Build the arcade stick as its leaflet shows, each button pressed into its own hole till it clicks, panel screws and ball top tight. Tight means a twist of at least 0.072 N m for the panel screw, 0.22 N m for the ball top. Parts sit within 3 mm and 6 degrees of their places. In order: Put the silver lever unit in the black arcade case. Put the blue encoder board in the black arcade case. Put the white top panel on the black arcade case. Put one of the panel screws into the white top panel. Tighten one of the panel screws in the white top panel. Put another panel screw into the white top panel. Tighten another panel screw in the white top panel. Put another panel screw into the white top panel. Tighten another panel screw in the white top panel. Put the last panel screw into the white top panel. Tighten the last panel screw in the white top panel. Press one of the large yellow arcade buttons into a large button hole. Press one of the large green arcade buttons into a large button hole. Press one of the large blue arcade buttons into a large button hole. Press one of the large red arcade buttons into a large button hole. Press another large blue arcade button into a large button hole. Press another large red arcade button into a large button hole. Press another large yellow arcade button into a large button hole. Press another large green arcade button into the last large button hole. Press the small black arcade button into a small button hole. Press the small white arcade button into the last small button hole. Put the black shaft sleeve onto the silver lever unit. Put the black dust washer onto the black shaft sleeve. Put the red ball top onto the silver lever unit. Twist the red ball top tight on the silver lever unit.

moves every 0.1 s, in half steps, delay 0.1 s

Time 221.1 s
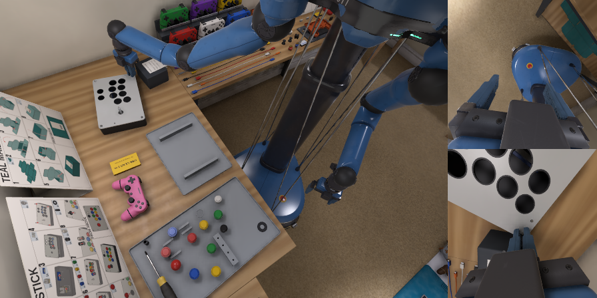C561 R411724465500600500417500556008e484664431 L629759332500600500411500545094e663676400

R500498500500608500500
R500498500500608500500
R502498499500608500500
R502498499500608500500
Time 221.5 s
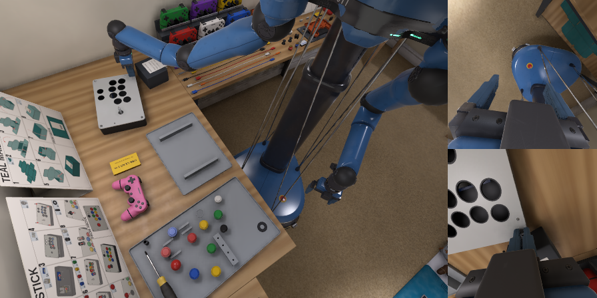C561 R411724465500600500485500599008e484664431 L629759332500600500411500545094e663676400

R502498499500608500500
R502498499500608500500
R502498499500608500500
R502498499500608500500
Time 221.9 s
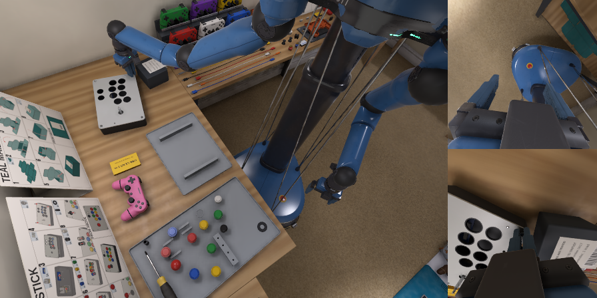C561 R411724465500600501562500578008e484664431 L629759332500600500411500545094e663676400

R502498499500608500500
R502498499500608500500
R502498499498608501500
R502498499498608501500
